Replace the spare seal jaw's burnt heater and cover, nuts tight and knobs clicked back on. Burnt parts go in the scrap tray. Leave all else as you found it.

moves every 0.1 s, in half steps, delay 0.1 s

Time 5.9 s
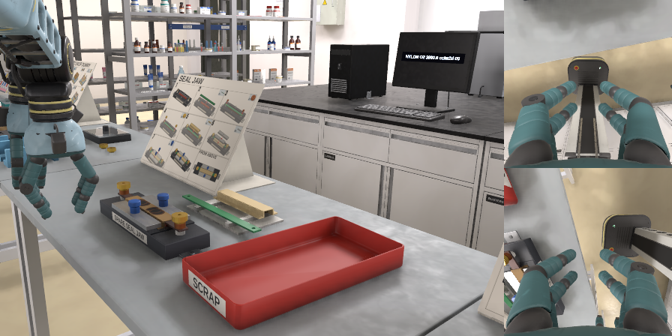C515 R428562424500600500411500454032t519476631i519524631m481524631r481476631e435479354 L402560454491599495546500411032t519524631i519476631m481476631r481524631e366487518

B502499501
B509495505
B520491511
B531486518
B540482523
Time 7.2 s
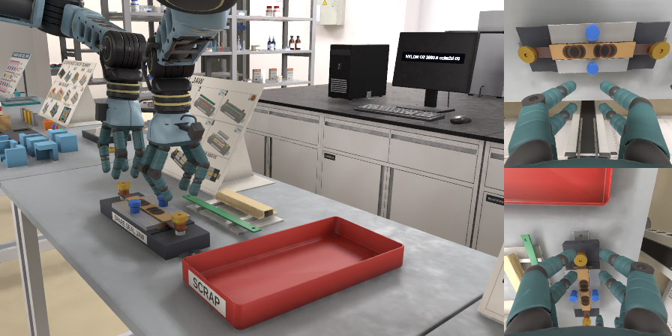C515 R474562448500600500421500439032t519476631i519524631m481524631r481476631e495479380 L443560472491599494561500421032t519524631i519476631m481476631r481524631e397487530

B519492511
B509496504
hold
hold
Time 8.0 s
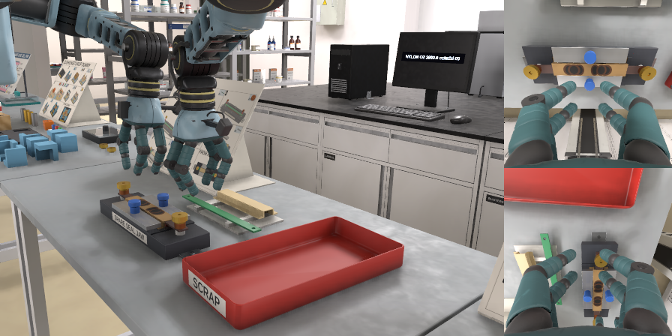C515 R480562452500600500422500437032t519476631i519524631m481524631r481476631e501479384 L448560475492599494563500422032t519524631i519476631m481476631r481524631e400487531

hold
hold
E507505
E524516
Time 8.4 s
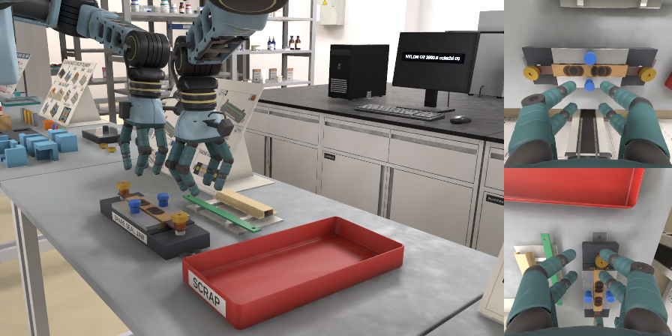C515 R480562452500600500422500437032t519476631i519524631m481524631r481476631e501479384 L448560475492599494563500422032t519524631i519476631m481476631r481524631e400487531

E541527
E545529
hold
hold
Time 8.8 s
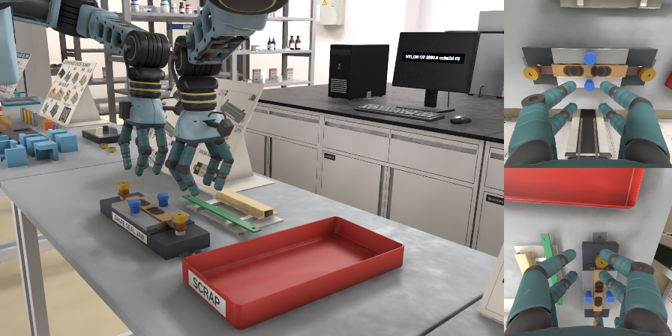C515 R480562452500600500422500437032t519476631i519524631m481524631r481476631e501479384 L448560475492599494563500422032t519524631i519476631m481476631r481524631e400487531

hold
hold
hold
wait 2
L489510491
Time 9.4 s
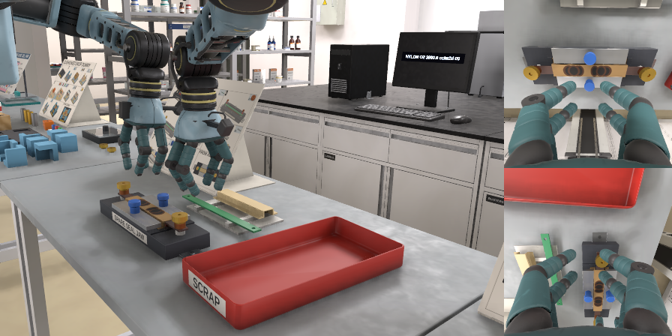C515 R480562452500600500422500437032t519476631i519524631m481524631r481476631e501479384 L448560475492599494563500422032t519524631i519476631m481476631r481524631e400487531

L478524482
L462544467
L454562458
L459574462
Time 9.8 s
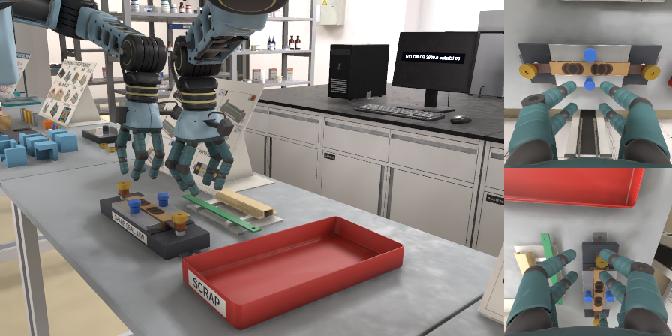C515 R480562452500600500422500437032t519476631i519524631m481524631r481476631e501479384 L446563473492599494563500422032t519524631i519476631m481476631r481524631e400489531

L470576473
L483566486
L489552494
L494536498
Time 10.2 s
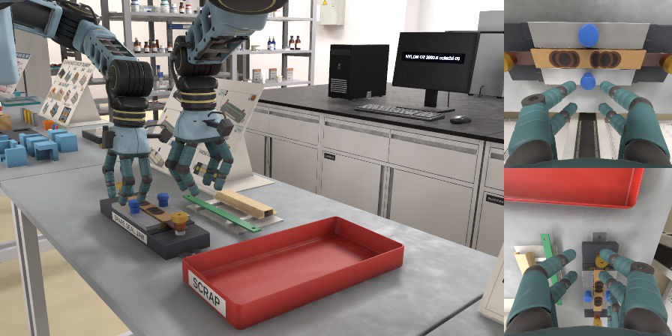C515 R480562452500600500422500437032t519476631i519524631m481524631r481476631e501479384 L441575468491599494563500422032t519524631i519476631m481476631r481524631e401496528

L496522499
L497512500
hold
hold
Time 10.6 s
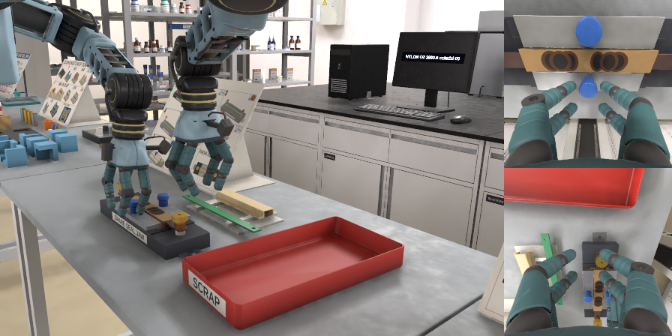C515 R480562452500600500422500437032t519476631i519524631m481524631r481476631e501479384 L441579468492599494563500422032t519524631i519476631m481476631r481524631e401497528

hold
hold
Lt500488500i500512500m500512500r500488500
L500500500500498500500
Lt500491500i500509500m500509500r500491500
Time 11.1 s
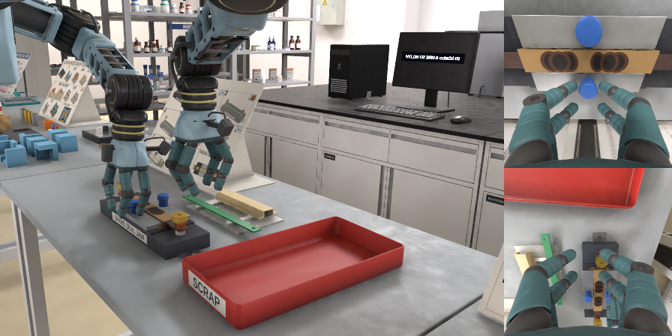C515 R480562452500600500422500437032t519476631i519524631m481524631r481476631e501479384 L441579468492599493563500422018t519517631i519483631m481483631r481517631e401497528

Lt500495498i500508497m500507497r500493497
Lt500489494i500519491m500516492r500484492
Lt500482490i500528484m500524486r500475486
Lt500482491i500528485m500521488
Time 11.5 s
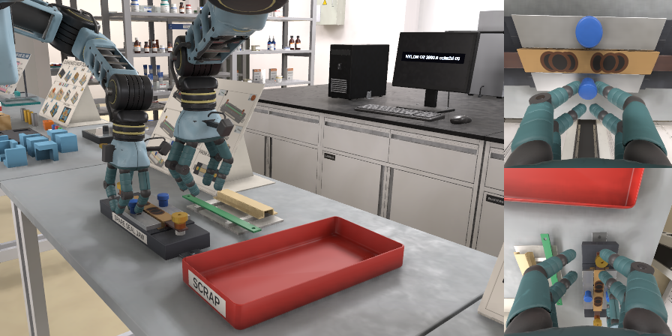C515 R480562452500600500422500437032t519476631i519524631m481524631r481476631e501479384 L441579468492599493563500423014t518515630i519485631m481493627r481507627e401497528

L498496499t500481492i500529485m500518490r500482490
L498490499t500481492
R496500502 L497482500
R488500511500496500500 L497464500
R477502522500490500500 L495448503500498500500
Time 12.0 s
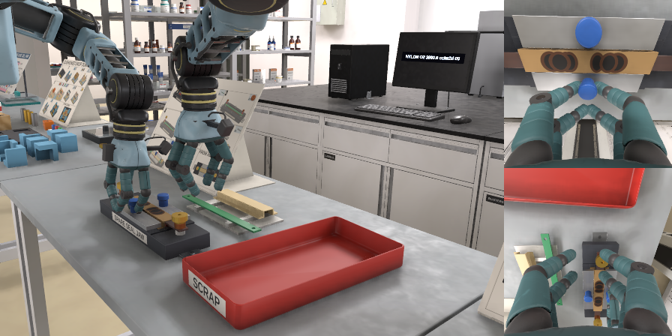C515 R480562452500600500422500437032t519476631i519524631m481524631r481476631e501479384 L441578468492599493563500423013t518514630i519485631m481495627r481505627e401497528

R459506539502470501500 L486448517500492500500
R444508553503448503500 L477454535500484500500
R438510558505424504500 L460472565500464500500
R435510558503406505500 L446486592500440500500
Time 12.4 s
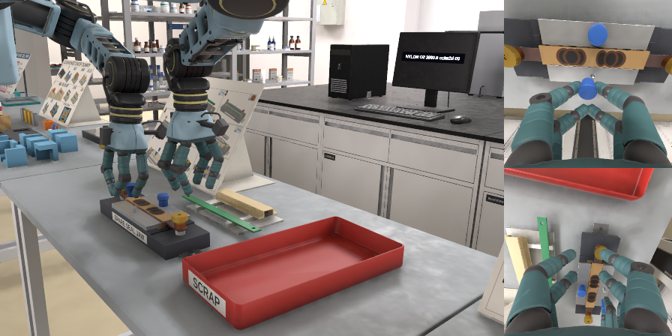C515 R474563458499600501434500425032t519476631i519524631m481524631r481476631e501480390 L439571471492599493567500426013t518514630i519485631m481495627r481505627e399493531

R437508552503396505500 L437498613500412500500
R439508546502392507500e486504568 L432504625500388500500
R445508543502390507500 L433508631500370500500e346488550
R450508542502390507500 L433512634502360501500e345486536
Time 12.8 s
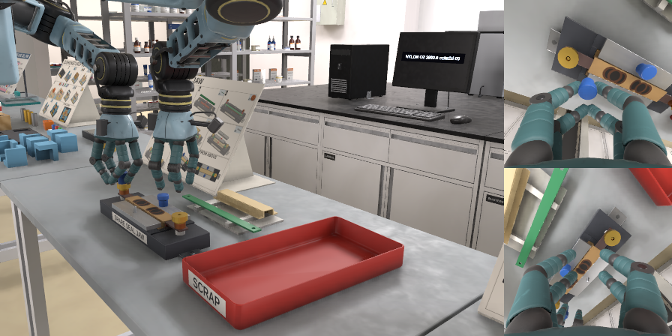C515 R465565466496600500481499402032t519476631i519524631m481524631r481476631e499481401 L431570488497599490593499463013t518514630i519485631m481495627r481505627e382491541

R452510543501390508500 L436516633502362501500e352486521
R452512546501394508500 L437524629500372503500e367488508
R454518548499408507500 L448544609502394501500
R458528546499424504500 L459564583502418501500
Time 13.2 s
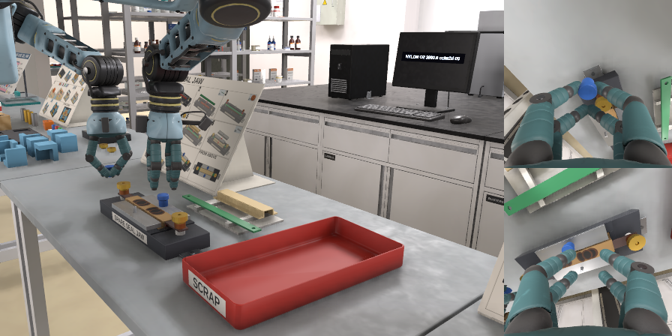C515 R458566473492600496537500407032t519476631i519524631m481524631r481476631e496482411 L422573508504599490595500532013t518514630i519485631m481495627r481505627e359489545

R469546532500448503500 L477576551502442501500
R483558517500468503500 L489580527502462501500
R493558505 L495566509
R498548499 L497550500501490498500
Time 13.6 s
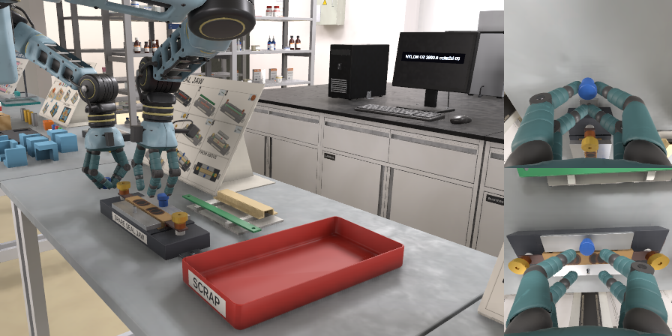C515 R453573478492599493561500421032t519476631i519524631m481524631r481476631e492486420 L418584517506599491580501560013t518514630i519485631m481495627r481505627e351492545

R498532499 L500532497501496498500
R500520497 L498520499
hold
hold
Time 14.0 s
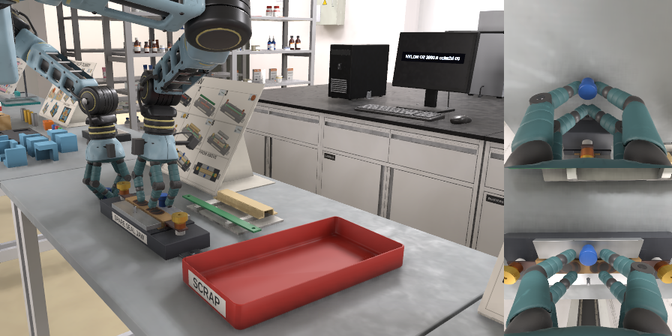C515 R453579478491599493563500422032t519476631i519524631m481524631r481476631e490490421 L418590517507599492578500562013t518514630i519485631m481495627r481505627e353495544

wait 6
R500500497
hold
Lt500482492i500529484
hold
hold
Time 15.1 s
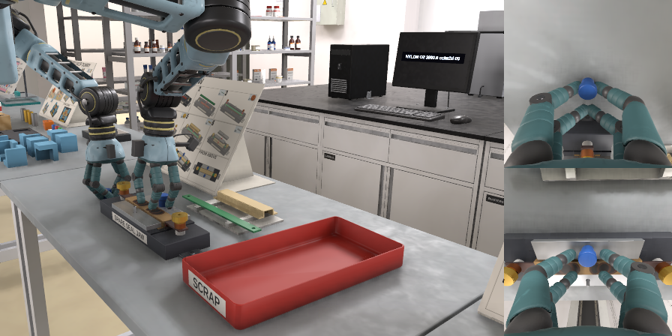C515 R453579478491599493563500422032t519476631i519524631m481524631r481476631e490490421 L418590517506599492578500563013t518514630i519485631m481495627r481505627e353495544

R500498497500502500500t500512500i500488500m500488500r500512500 L500500497500502500500t500491496i500516493m500509495r500491495
Lt500499500i500499500m500501500r500501500
Rt500506500i500494500m500494500r500506500 Lt500502500i500498500m500498500r500502500
Rt500504498i500493497m500493497r500507497 L500500497500502500500t500504500i500496500m500496500r500504500
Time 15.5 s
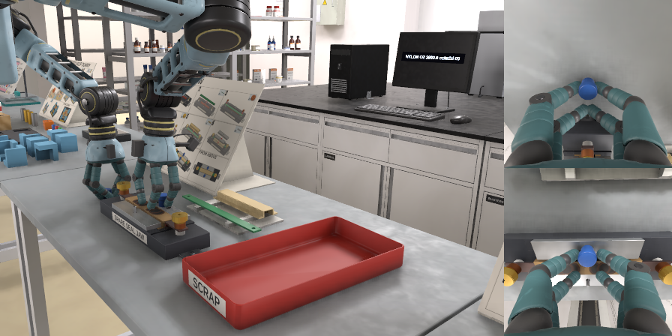C515 R453579478491599493562500422018t519483632i519517631m481517631r481483631e490490421 L418590517506599492578500562014t518515630i519485631m481494627r481506627e353495544

Rt500511494i500482491m500484492r500516492 Lt500509500i500492500m500489501r500510501
Rt500519490i500473485m500475486r500525486 L500498497t500510500i500490500m500487502r500513502
Ri500474486 L500488497t500510501i500490501m500487503r500512503
R501496498t500520491i500473486m500482490r500518490 L498474496t500508501i500492501r500509503
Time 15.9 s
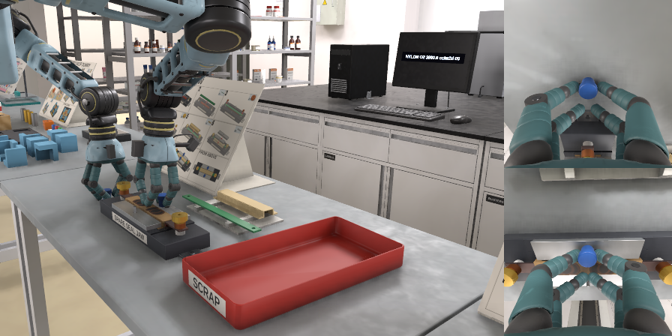C515 R453579478491599493562500422013t519485630i519514630m481506627r481494627e490490421 L418590517506599492579500562027t518522630i519479630m481486628r481514628e353495544

R501490498t500519492 L498450496498500499500t500501501i500499501m500494502
R501480498 L499432492t500497500i500502500
R501464498501502498500 L499428476495500496500r500502500
R502450494t500516493i500476488m500486492r500514492 L495436455491500492500
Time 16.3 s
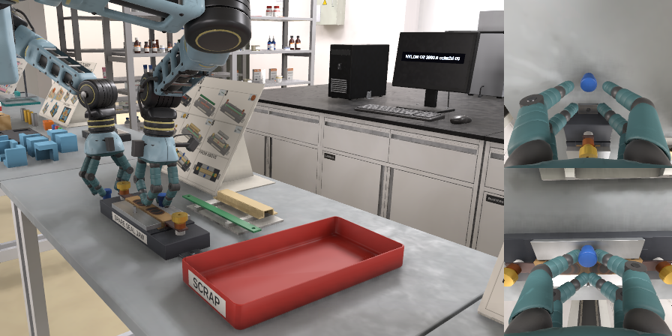C515 R453578478491599493562500422012t518486630i519514630m481505627r481495627e490490421 L418584517507599491579500562037t518527631i519473631m481477631r481523631e351493544

R511450486501506498500t500518492i500474486m500484491r500516491 L495448429486498489500e479484501
R524454473500514500500t500512496i500481492m500491496r500509496 L492456411483498486500i500501500
R548470454500534500500t500514495i500479491m500489495r500511495 L493466410484498487500
R570486436500558500500t500512495i500482492m500492496r500508496 L494472421486500491500
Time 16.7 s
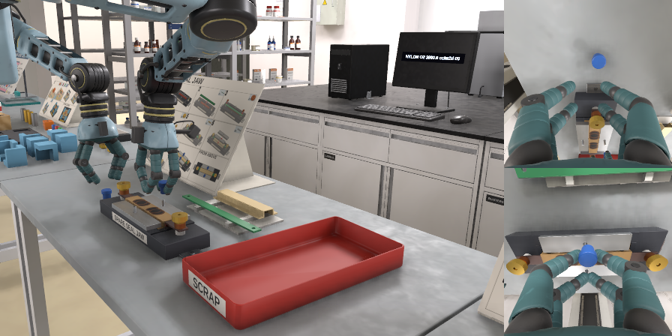C515 R454571477492599494560500420012t518486630i519514630m481505627r481495627e493486418 L417575509512598486578500562034t518525631i519475631m481476631r481524631e347490544

R590500421500588500500t500514494i500479490m500489494r500511494 L496480438489500494500
R602508412500614500500t500516493i500476488m500486492r500514492 L497488456
R609512410499634502500t500517492i500473486m500483490r500517490e528494371 L498492470
R610516412499642502500t500518492i500472485m500482490r500518490 L498496480
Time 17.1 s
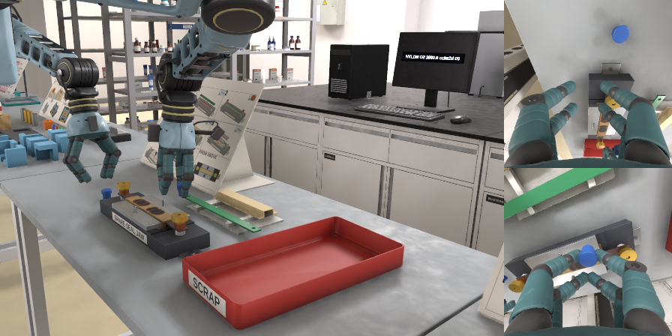C515 R466570467490599498526501403013t518486630i519515630m481506627r481494627e499484403 L417572498516597480578500562033t518525631i519476631m481476631r481524631e346490544

R612520413499640502500
R606528416500630500500
R589546431498608499500
R568564447498584499500
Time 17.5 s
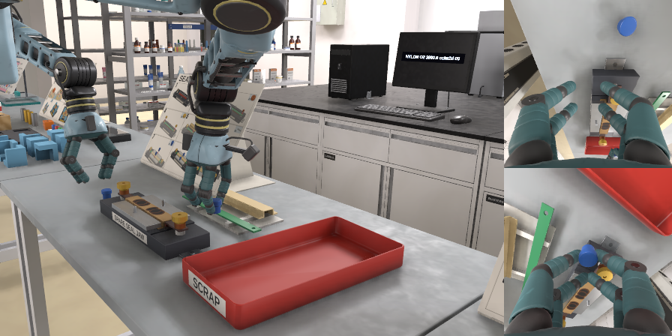C515 R485574453491599506448500415012t518486630i519514630m481505627r481495627e500485380 L416571496516597480578500562033t518525631i519476631m481476631r481524631e347490544

R544574468498556499500
R521574484498536499500
R508560493500520500500
R501544496e499516517
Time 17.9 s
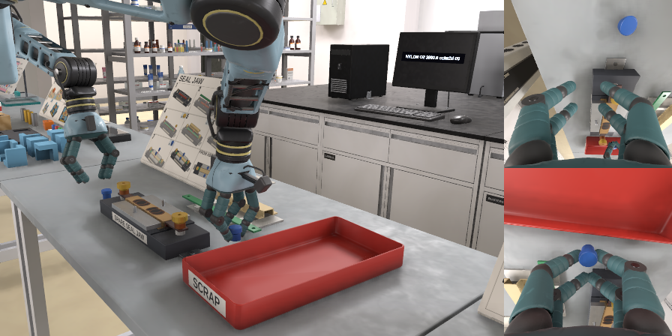C515 R492583448493599508425500434012t518486630i519514630m481505627r481495627e500488378 L417571496516597480578500562033t518525631i519476631m481476631r481524631e347490544

R500528497501504498500
R498518499t500515494i500475488m500486492r500514492 L498498499
R498510499t500509497i500483493m500494497r500506497
Rt500507498i500487495m500497499r500503499
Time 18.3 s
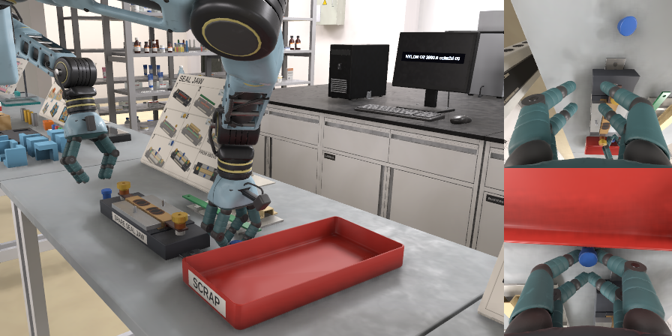C515 R493589448493599508422500437012t518486630i519514630m481505627r481495627e500490381 L417571496516597480578500562033t518525631i519476631m481476631r481524631e347490544

hold
hold
Rm500496498r500504498
hold
hold
R497500500 L500500497
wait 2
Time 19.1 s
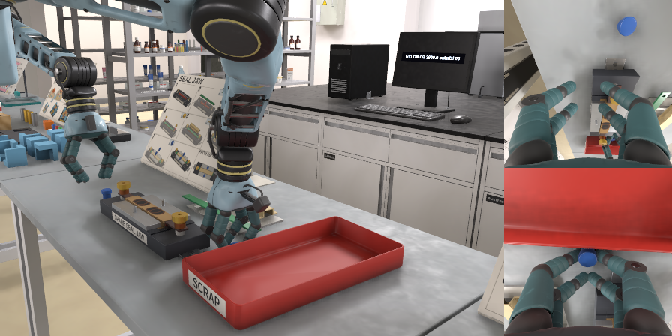C515 R493590448494599508422500437013t518485631i519515630m481506628r481494628e500491381 L417571496516597480578500562033t518525631i519476631m481476631r481524631e347490544

hold
R498500499500502500500t500506498i500490497m500497499r500503499 L501500496
Rt500502499i500497499m500499499r500501499 L503500493
Rt500499500i500501500m500501500r500499500 L507500488
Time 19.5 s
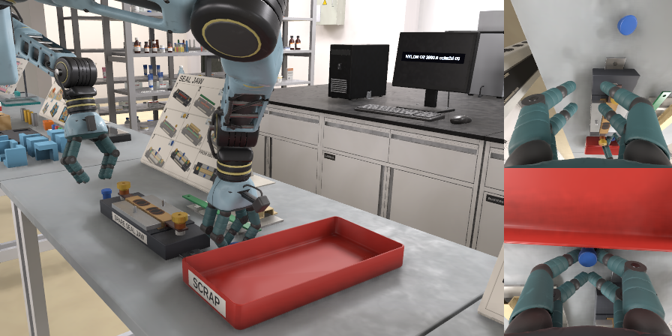C515 R493590448494599508422500438014t518485631i519515631m481506628r481494628e500491381 L417571496516597480578500562033t518525631i519476631m481476631r481524631e347491544

R498500499500502500500t500497500i500503500m500503500r500497500 L511500483
Rt500495500i500505500m500505500r500495500 L516500477
R498498499t500491500i500510500m500513502r500487502 L521502471
R498488499t500490500i500511500m500513502r500487502 L525502466
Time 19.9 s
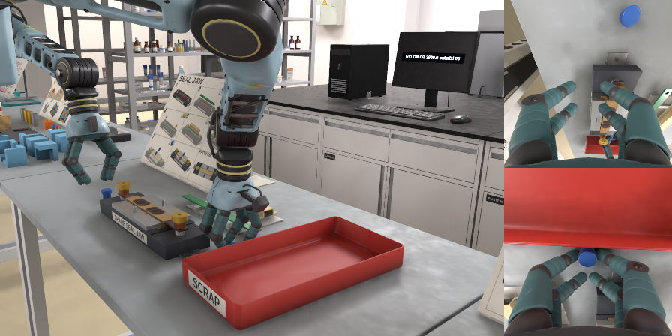C515 R492590448494599508421500438021t518481631i519518631m481510628r481490628e500491381 L419571493516597480578500562033t518525631i519476631m481476631r481524631e350492544

R498470499t500491500i500510500m500511502r500489502 L530502460
R498442499t500499500i500502500m500507501r500493501 L532502457
R497416497502500501500t500502500i500498500m500504501r500496501 L532504457e559514497
R484408500t500504500 L530504460
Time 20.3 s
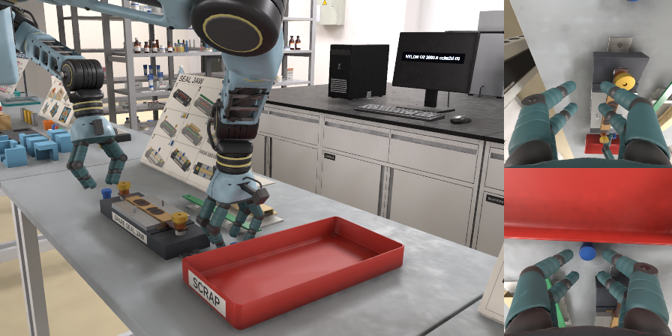C515 R492583448494599509421500439037t518474631i519527631m481523630r481477630e500488378 L424572487516597480578501562033t518525631i519476631m481476631r481524631e359495544

R469412503503500503500 L525506466
R438434507506498505500 L519510474
R407456510508498506500m500501500r500499500 L514516480
R382476512511498509500 L507522488
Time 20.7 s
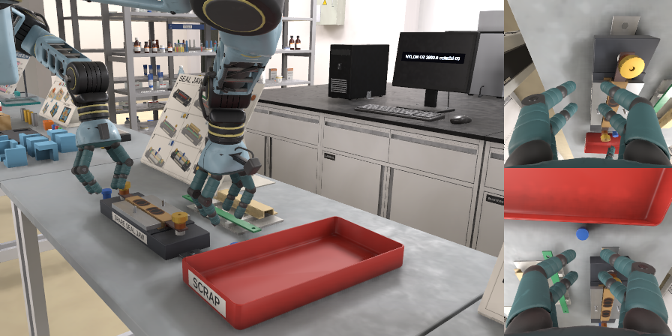C515 R487572448493599511421501438032t518476631i519525631m481523631r481477631e500484375 L427573483516597480578501562033t518525631i519476631m481476631r481524631e364497543

R368488514511498512500 L503524493
R362494515511498512500e502516530 L500524497
R362498515511498512500e502520535 L498522499
R376508510e502524542 L498518499
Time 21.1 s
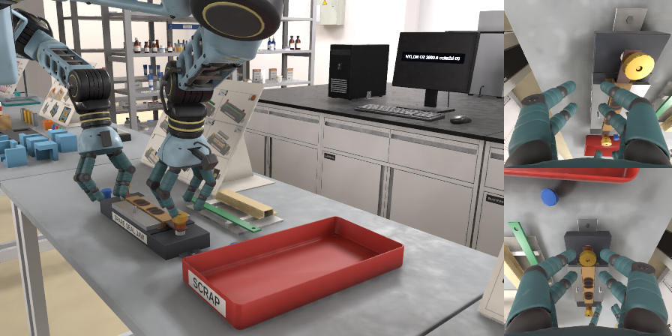C515 R468570451488598516422501438032t518476631i519525631m481524631r481476631e500485376 L428577482516597479578501562033t518525631i519476631m481476631r481524631e367499542

R397520509508500506500 L498514499
R428536506506500505500 L498512499
R456546503 L498510499
R479546501
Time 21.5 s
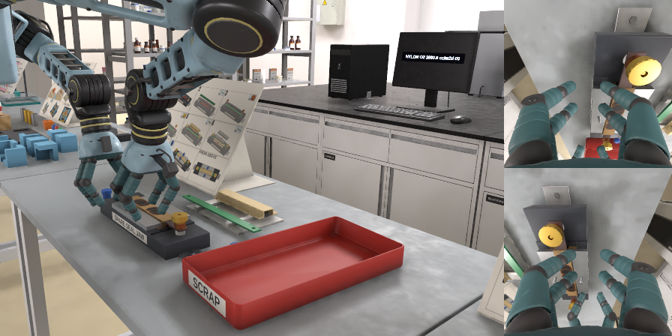C515 R453574453485597520422500438032t518476631i519525631m481524631r481476631e500490382 L428579482516597480578500562033t518525631i519476631m481476631r481524631e367500542

R491538498 L498506499
R497528497
R498518499
L498502499
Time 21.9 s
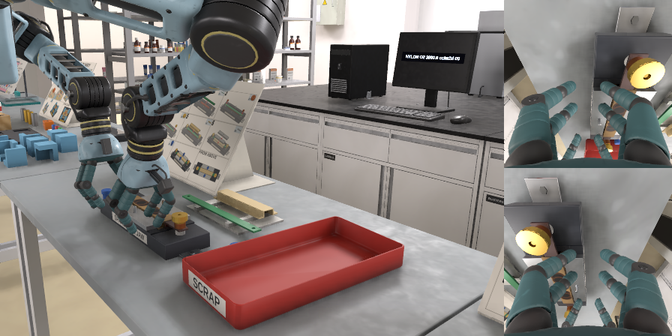C515 R452580453484597520422500437032t518476631i519525631m481524631r481476631e499494384 L428580482516597479578500562033t518525631i519476631m481476631r481524631e367500542

R498504499
hold
hold
R494498501 L501500496
R492498504 L503500493
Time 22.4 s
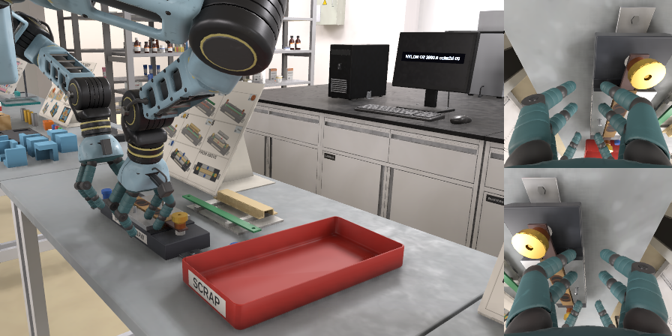C515 R452580453484597520422500437032t518476631i519525631m481524631r481476631e499494384 L428580482516597480578500562033t518525631i519476631m481476631r481524631e367501542

R489498507 L506500489
R488498508500502500500 L504498488
L503498490
hold
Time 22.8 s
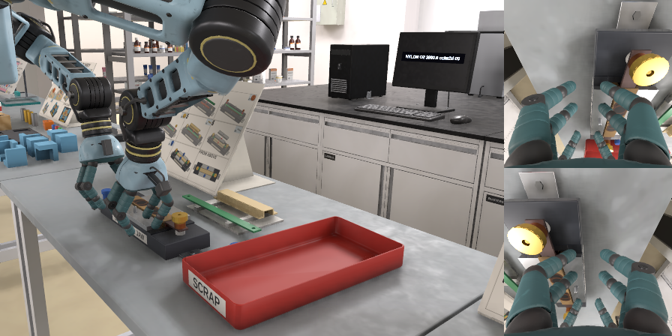C515 R451580454484597520421500438032t519476631i519525631m481524631r481476631e499495385 L429580481516597480578500563033t519524631i519476631m481476631r481524631e368501541

R493494502 L502492494
R493486502 L502486494
R494470501 L501470496t499499500
R496456502e507474498 L501456496
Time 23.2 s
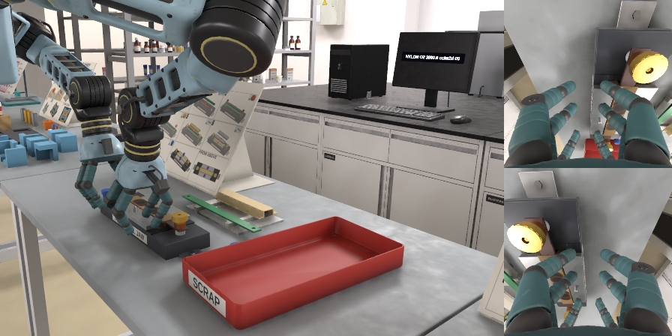C515 R450579454485597520421500439032t520476631i519525631m481524631r481476631e499495386 L429579480516597480578500563033t520525631i519476631m481476631r481524631e369501541

R494442501t498499500e508468496 L499442494
R491440498t498499501e508468493 L496440492
R482462491e504482495 L487462484t498500500
R470494483 L475494474
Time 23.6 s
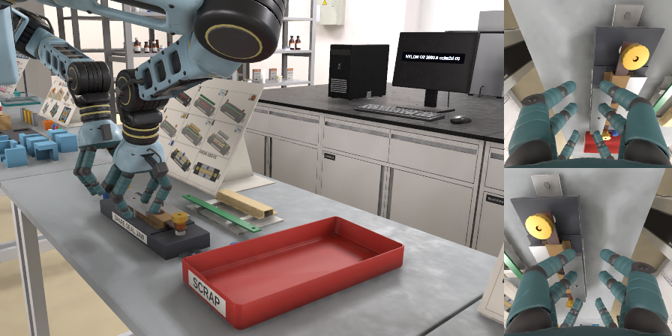C515 R450571453485597520421500439033t519475631i519525631m481524631r481476631e500490384 L429571480516597480578500563032t520524631i519476631m481476631r481524631e367498543

R451536468t498500500 L457536460
R439568458 L445566450t498501501
R439582458 L446580449498504499500
R448580466t498501500 L454580455e499544482
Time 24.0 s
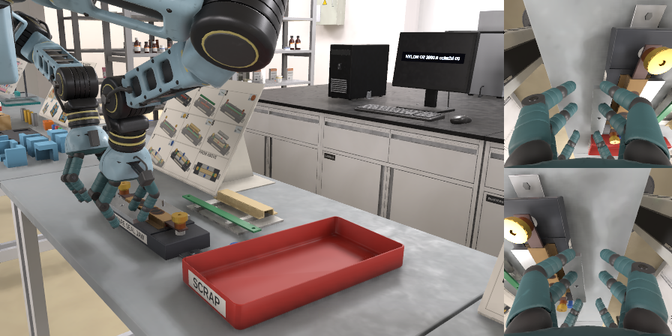C515 R444577449485597520421500439033t519475631i519525631m481524631r481476631e499493384 L423577476515597480578500563032t519524631i519476631m481476631r481524631e366500542

R465564477 L471566469t497500500
R478548490 L484550479
R487532497 L494532488
R492520501 L499520492
